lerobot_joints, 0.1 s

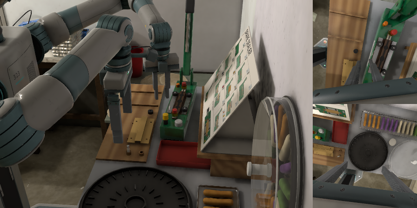R joints 118 47 -89 114 -64 101 -110, 496 -232 292, 0 0 -100, 0 -100 0, 128. L joints 108 44 -108 113 -80 80 -7, 553 222 109, 0 0 -100, 96 29 0, 31. Torso joints 663. Base. Camera 689 -1047 870, -10 84 -53, 99 10 -3
{"right_j1.pos": 117.6, "right_j2.pos": 46.8, "right_j3.pos": -89.4, "right_j4.pos": 114.1, "right_j5.pos": -64.1, "right_j6.pos": 100.8, "right_j7.pos": -110.2, "right_grip.pos": 100, "left_j1.pos": 108.0, "left_j2.pos": 44.1, "left_j3.pos": -107.9, "left_j4.pos": 113.3, "left_j5.pos": -80.1, "left_j6.pos": 80.2, "left_j7.pos": -6.7, "left_grip.pos": 25, "t1.pos": 663.2, "forward.pos": 0.0, "left.pos": 0.0, "turn_left.pos": 0.0}

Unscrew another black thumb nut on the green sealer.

{"right_j1.pos": 117.6, "right_j2.pos": 46.9, "right_j3.pos": -89.4, "right_j4.pos": 114.2, "right_j5.pos": -64.1, "right_j6.pos": 100.8, "right_j7.pos": -110.1, "right_grip.pos": 100, "left_j1.pos": 105.4, "left_j2.pos": 37.5, "left_j3.pos": -105.9, "left_j4.pos": 101.7, "left_j5.pos": -79.6, "left_j6.pos": 81.3, "left_j7.pos": -24.4, "left_grip.pos": 25, "t1.pos": 663.3, "forward.pos": 0.1, "left.pos": 0.0, "turn_left.pos": 0.0}
